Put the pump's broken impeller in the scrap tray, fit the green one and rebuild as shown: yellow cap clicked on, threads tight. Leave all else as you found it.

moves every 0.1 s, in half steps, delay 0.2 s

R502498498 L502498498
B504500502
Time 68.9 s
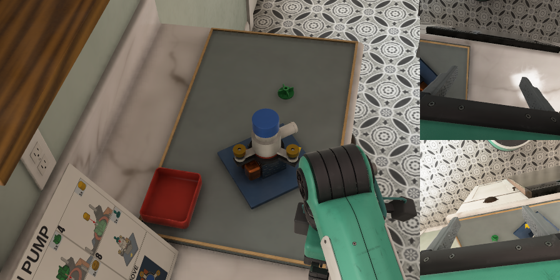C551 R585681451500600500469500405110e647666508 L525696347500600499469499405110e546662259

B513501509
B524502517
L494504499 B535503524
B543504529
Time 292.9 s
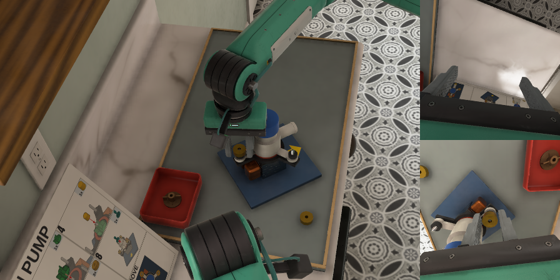C551 R495720419500600500400500492030e558663488 L490696326500600499487499401110e527660243

R502498500498382500500e498502498
R502498500500392500500
R502498500500418500500
R502500498500448500470
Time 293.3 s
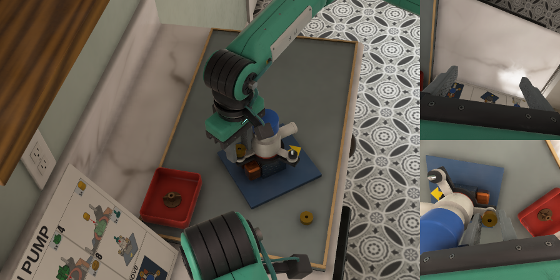C551 R495720420500600500441500419030e558663488 L490696326500600499487499401110e527661243

R502498500500476500500
hold
hold
R502498500500520500500
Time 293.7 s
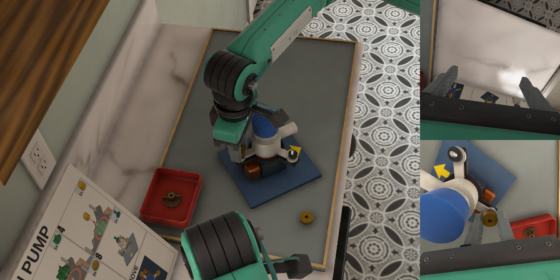C551 R495720420500600500462500407025e558663488 L490696326500600499487499401110e527661243

R502498500500566500500
R502498498500604500500e498496498 Le498500504
R502498498500616500500
R502498498500618500500
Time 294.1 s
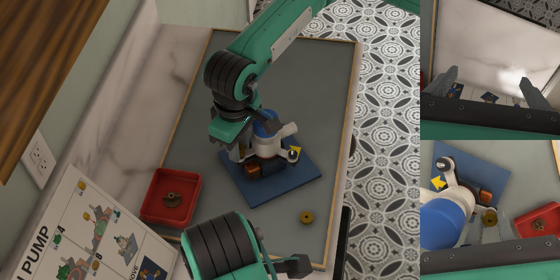C551 R495720420500600500419500441025e558663488 L490696326500600499487499401110e527660243

R502498498502620500500
R502498498502620500500
R502498498500620500500e498498498
R502498498500620500500
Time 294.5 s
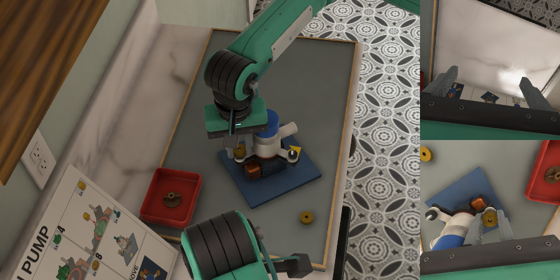C551 R495720420500600500403500526025e558663488 L490696326500600499487499401110e527660243

R502498498500618500500
R500498498500618500500
R500498498500620500500e496498494
R500498498500620500500
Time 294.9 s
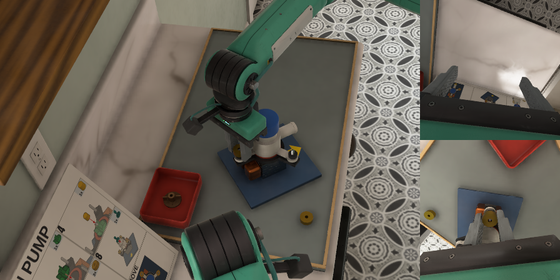C551 R495720420500600500449500586025e558663488 L490696326500600499487499401110e527660243

R500498500502620500500
R500498500502620500500
R500498500500620500500e496500496
R500498500502620500500 Le496508506
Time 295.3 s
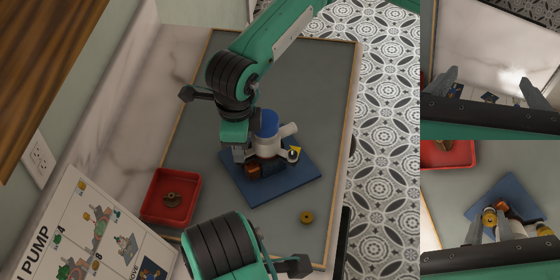C551 R495720419500600500547500588025e558663488 L490696326500600499487499401110e527660243

R500498500502620500500
R500498500500616500500e496496496 Le498504504
R500498500500608500500
R502498500500586498500
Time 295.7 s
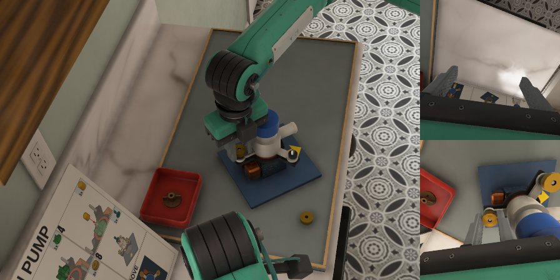C551 R495720419500600500595501531025e558662488 L490696326500600499487499401110e527661243

R502498500500546498500
R502498500500516500500
hold
hold
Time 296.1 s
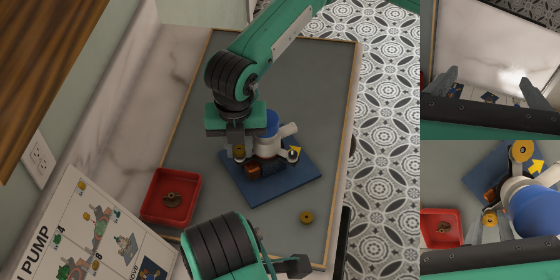C551 R495720419500600500600500492025e558662488 L490696326500600499487499401110e527661243

R502498500500502500510
R502498500500502500505
hold
hold
hold
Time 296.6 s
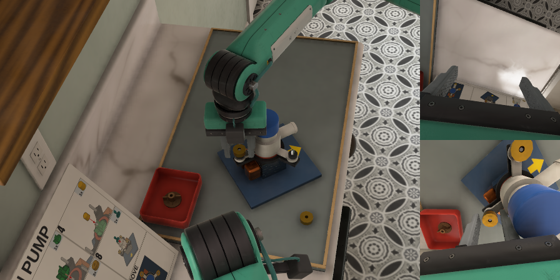C551 R495720419500600500600500491030e558662488 L490696326500600499487499401110e527661243

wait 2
R502480500500498500500
R502460500500490500500
R502448498500460500500
R500450492500430500500
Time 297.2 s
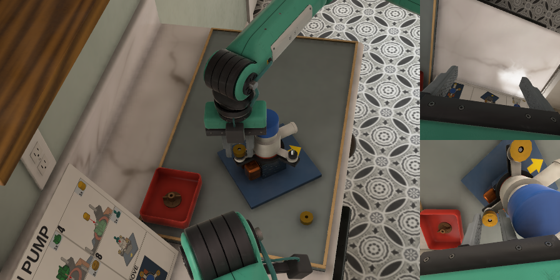C551 R495718419500600500600500493030e558661488 L490696326500600499487499401110e527661243

R494468470500414502500
R495492448500408500500
R515508446500404500500e474502468
R541514455500400500500e490504488
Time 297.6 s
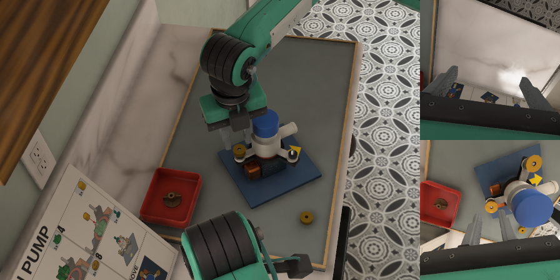C551 R494710413500600500586500552030e554659484 L490696326500600499487499401110e527661243

R557520463500398502500e496512496
R562528467498396500500e498516498
R562534467498394500500
R558536467498392500500
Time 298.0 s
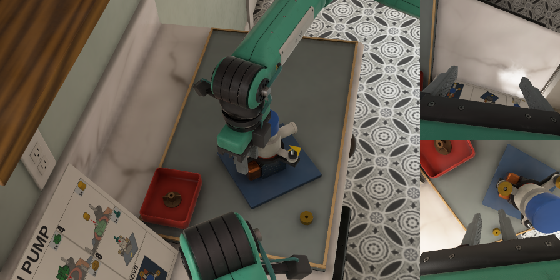C551 R502714405500600500535500594030e553660483 L490696326500600499487499401110e527661243

R558536467500394500500
R560538467500394500500
R560536467498396500500e492516488
R556534469498404500500
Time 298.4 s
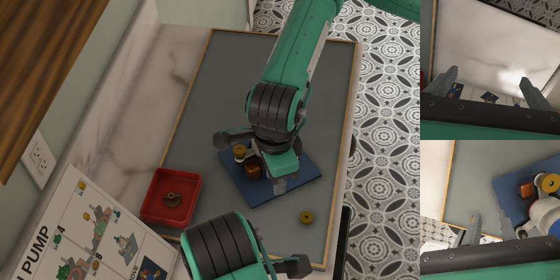C551 R516723397500600500448500585030e552665482 L490696326500600499487499401110e527661243

R542526477500426500500
R526516486500452500500
R514506494500476498500
hold
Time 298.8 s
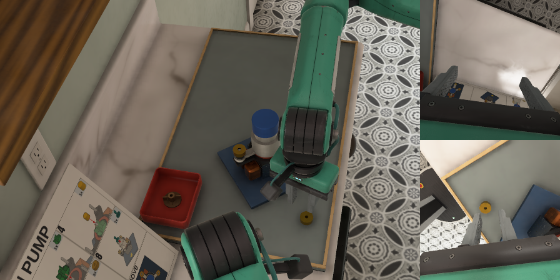C551 R524729391500600500410500544030e551668480 L490696326500600499487499401110e527661243

hold
hold
hold
R502516500
R502534500
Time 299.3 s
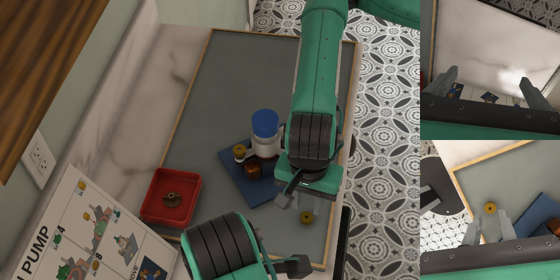C551 R525730391500600500409500541030e550668480 L490696326500600499487499401110e527661243

R502544502
R502542500
R502532500
R504522500
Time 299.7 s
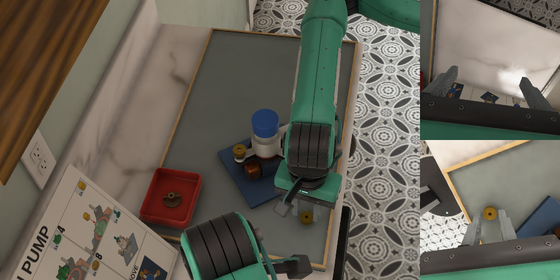C551 R525739391501600500409501541030e550673479 L490696326500600499487499401110e527661243

R502510500
R502504500498500502470
hold
R502500502500500500500
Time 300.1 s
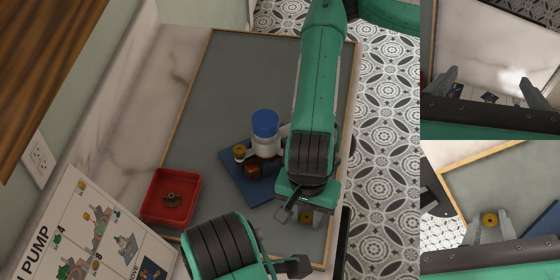C551 R525741391500600500409500541025e551674479 L490696326500600499487499401110e527661243

hold
hold
R502478502500494500500
R502456502500482500500
R500442506500448500500
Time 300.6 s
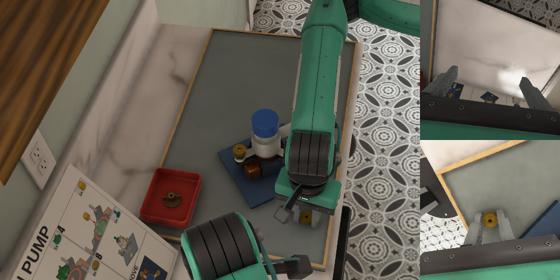C551 R525741391500600500409500541025e551674480 L490696326500600499487499401110e527661243

R500440512500414500500e504456510
R498440520500398500500
R496444528500396500500
R497444534498396500500
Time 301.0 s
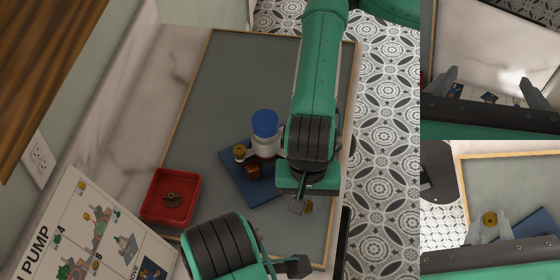C551 R524729393500600500400500495025e552665482 L490696326500600499487499401110e527661243

R497446536500394500500
R495448536500394500500e522476526
R495454540500396500500e524476524
R493462546500396500500
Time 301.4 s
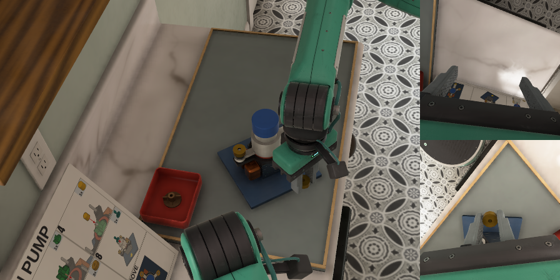C551 R523717400500600500434500425025e557660488 L490696326500600499487499401110e527661243

R493474552500396500500
R491482554500400500500
R493490550500406500500
R497506534500416500500e518506516
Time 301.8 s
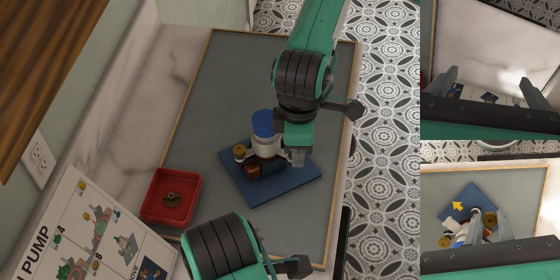C551 R522710411500600500505500400025e565659494 L490696326500600499487499401110e527661243

R500524516500428502500e508508506
R500528504500444502500
R502522500500460500500
R502512500500478500500
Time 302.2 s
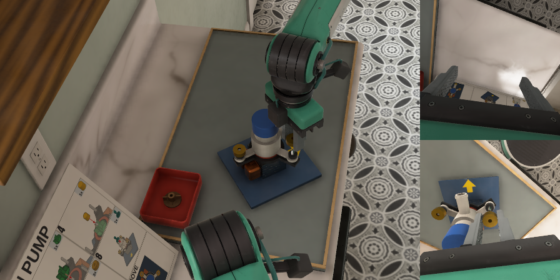C551 R521713417500600500560500420025e568661497 L490696326500600499487499401110e527661243

hold
hold
hold
R502498498
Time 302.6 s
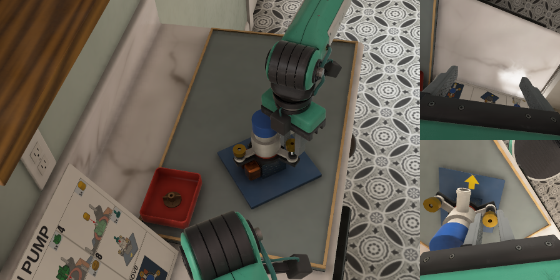C551 R521715417500600500571500429025e568662497 L490696326500600499487499401110e527661243

R502502498
R502504498
R504506500
R504506500
R502504500500502500500
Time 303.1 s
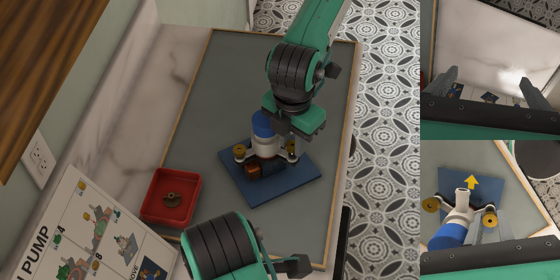C551 R521717417500600500570500429025e568662497 L490696326500600499487499401110e527661243

R502504500500504500500
R502504500500504500500
R502504500500504500500
R502502500500506500500
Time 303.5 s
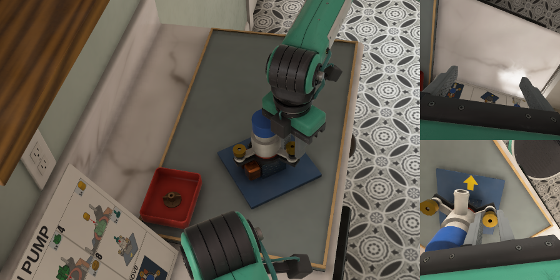C551 R521718417500600500569500428025e568663497 L490696326500600499487499401110e527661243

R502504498
R502504498
R502506500
R502506500
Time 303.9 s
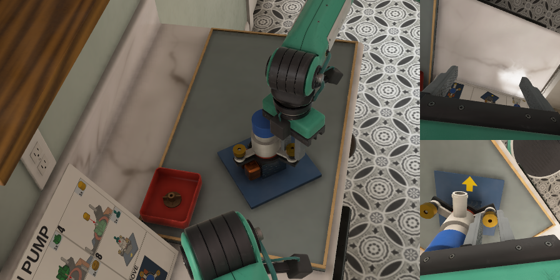C551 R521719417500600500567500426025e568663497 L490696326500600499487499401110e527661243

R502510500
R502498500
R502498500500500500500
hold
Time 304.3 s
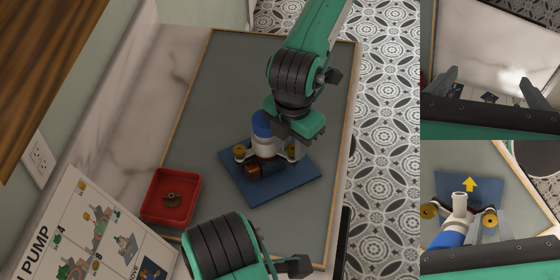C551 R521719417500600500567500426025e568663497 L490696326500600499487499401110e527661243

hold
hold
hold
R502500498500548500500
R502500498500596500500
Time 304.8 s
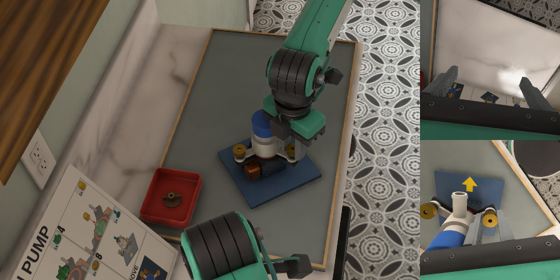C551 R521719417500600500567500426025e568663497 L490696326500600499487499401110e527661243

R502500498502612500500
R502500498502614500500e496498496
R502500498500614500500
R502500498500614500500
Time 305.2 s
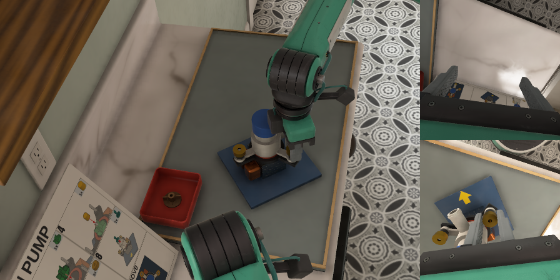C551 R521719417500600500485500401025e568664497 L490696326500600499487499401110e527661243

R502500498502614500500e496500494
R500500498502614500500
R500500500502614500500
R500500500500614500500e500498500
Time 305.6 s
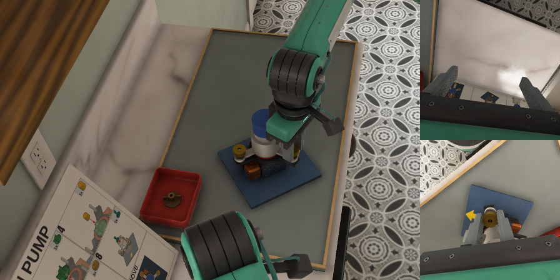C551 R521719417500600500422500438025e568664497 L490696326500600499487499401110e527661243

R500500500500614500500
R500500500500616498500
R500500500500616498500
R500500500500614500500e498496496
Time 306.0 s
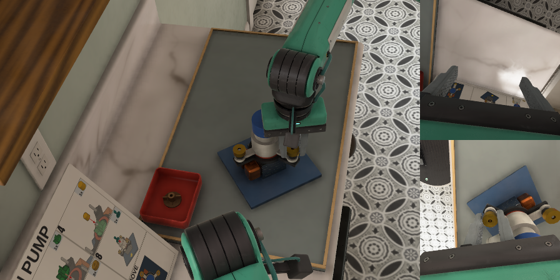C551 R521719417500600500402500519025e568664497 L490696326500600499487499401110e527661243

R502500500502614500500
R502500500500614498500
R502500500500614500500
R502500500500614500500
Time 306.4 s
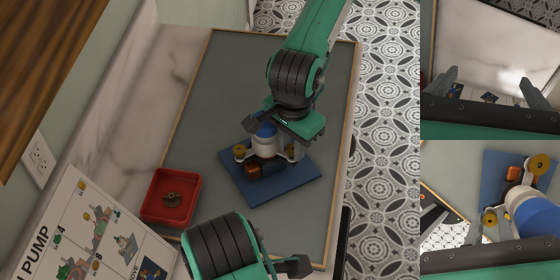C551 R520719417500600500460500592025e568663497 L490696326500600499487499401110e527661243

R502500500500614500500e498500498
R502502500502616500500
R502502500500614500500
R502502500500614500500e498498498 Le498502504
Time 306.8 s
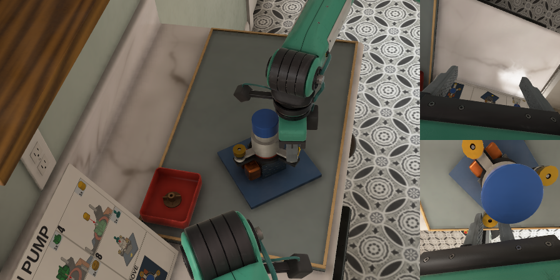C551 R520719417500600500534500594025e568664497 L490696326500600499487499401110e527661243

R502502500502614498500
R504502500500614498500
R504502500500614500500
R504502500500606500500
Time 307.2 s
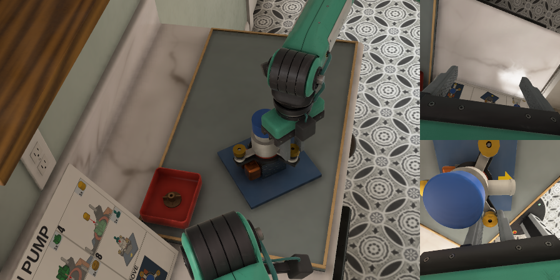C551 R521719417500600500593500536025e568663497 L490696326500600499487499401110e527661243

R502500500500568500500e496500496
hold
hold
hold
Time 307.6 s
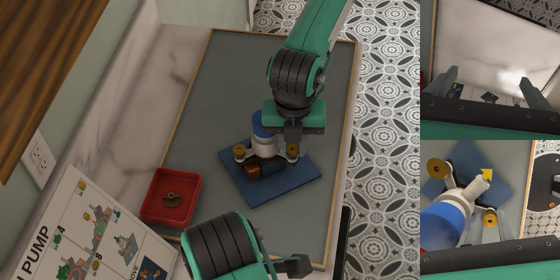C551 R521719417500600500599500486025e568663497 L490696326500600499487499401110e527660243

R502502500500500500510
R502502500500500500505
hold
hold
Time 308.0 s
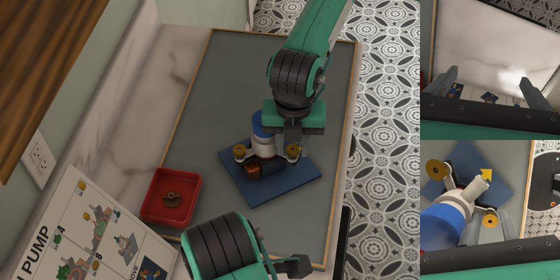C551 R521720417500600500599500485029e568664497 L490696326500600499487499401110e527660243

R502496498500492500500
R502496498500450500500
R502498500500406500500
R502500500500384500500
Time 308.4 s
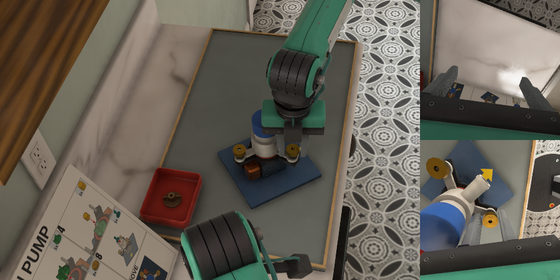C551 R521720417500600500600500501030e568664497 L490696326500600499487499401110e527660243

R502498500500380500500
R502498500500380500500
R502498500500382502500e498490498 Le498502504
R502498498498380502500
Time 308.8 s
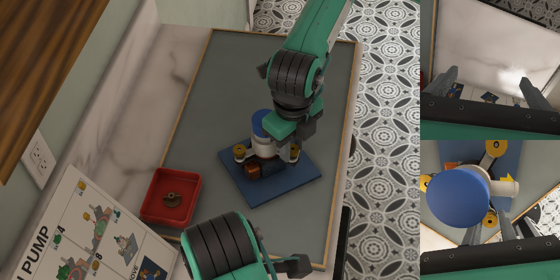C551 R521720417500600500563500578030e568665497 L490696326500600499487499401110e527660243

R504496498500380500500
R502496500500380500500e496498496
R502498500500382500500
R502498500498382500500
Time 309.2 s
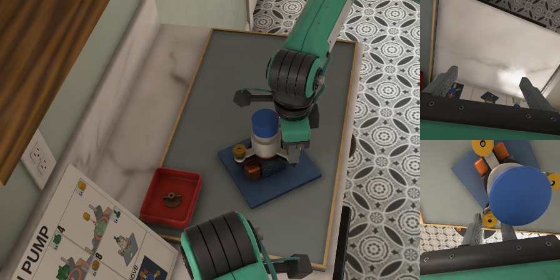C551 R521720417500600500478500597030e568663497 L490696326500600499487499401110e527660243

R502500500498380500500
R502498500500380500500e498498498
R502498500500380500500
R502498498498380500500
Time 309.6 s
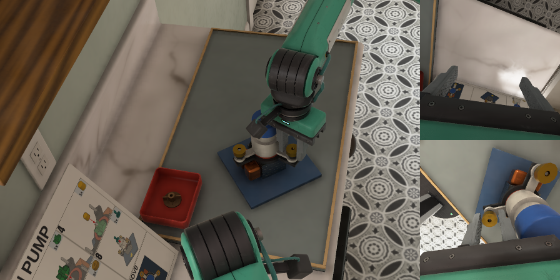C551 R521720417500600500406500533030e568664497 L490696326500600499487499401110e527660243

R502498498498382500500e498498498
R502498500500382502500
R502498500500380502500
R502498500500380500500
